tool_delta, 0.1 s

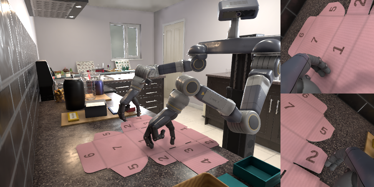R -52 309 854, 15 99 1, -88 13 -45, 63, tips 15 8 124, 22 86 125, 6 86 125, -10 40 66, -22 39 60. L 74 327 611, 11 99 -7, 99 -11 0, 62, tips 15 -8 124, 23 -84 125, 6 -86 125, -10 -40 66, -21 -39 60. Base. Camera 350, 0 22 98, 100 2 0

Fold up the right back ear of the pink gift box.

R516498485501509493501t500500500i504502500m500500500r500500500l500499500 L502501508497500501503t500500500i502494500m500500500l500500500 B500500500
